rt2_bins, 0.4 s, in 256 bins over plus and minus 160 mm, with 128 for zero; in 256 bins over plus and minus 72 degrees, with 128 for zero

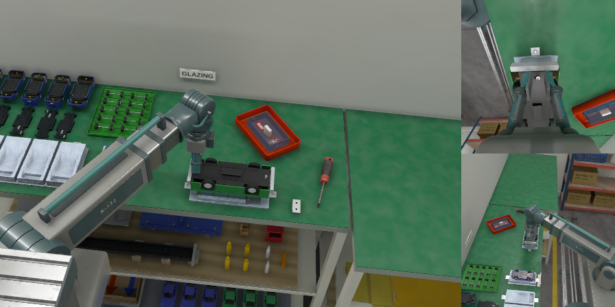R 499 -294 97, 0 0 -100, 100 0 0, 22. Base. Camera -562 -425 1337, 67 2 -74, 9 -99 5

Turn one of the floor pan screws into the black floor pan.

0 128 128 127 128 128 128 198 128 128 128
